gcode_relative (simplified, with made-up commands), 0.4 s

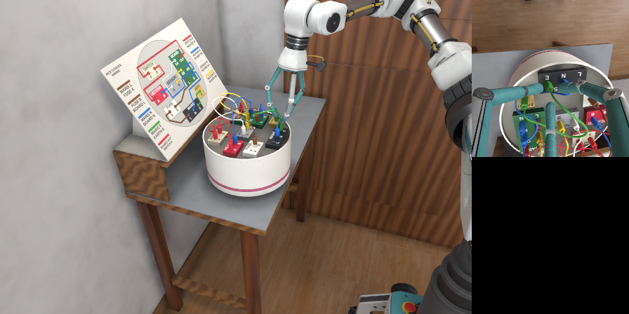R 554 -223 958, 13 17 -98, 59 78 21, 26, tips 0 -19 200, 17 10 199, -16 10 199. Base. Camera 339 714 1553, 29 -73 -61, -94 -32 -7

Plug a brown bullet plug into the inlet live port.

G91 G1 X19.1 Y-37.0 Z82.3 A-2.5 B-4.3 C8.3 S26.0
